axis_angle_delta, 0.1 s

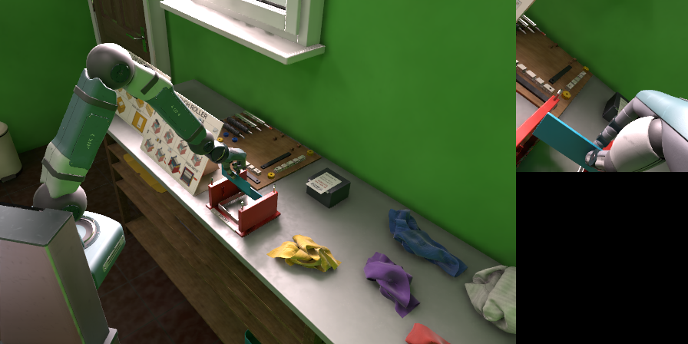R 496 -316 1046, 12 -2 -99, 74 -67 11, 0, tips 15 40 124, 16 53 125, 7 45 65. Base. Camera -600 -589 1890, 79 14 -59, 19 -98 2

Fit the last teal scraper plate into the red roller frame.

position: 0.0 0.0 0.0; thumb: 0.1 0.5 -0.2; index: 0.1 -0.5 -0.2; middle: 0.0 0.0 0.0
base: 0.3 0.0 0.0
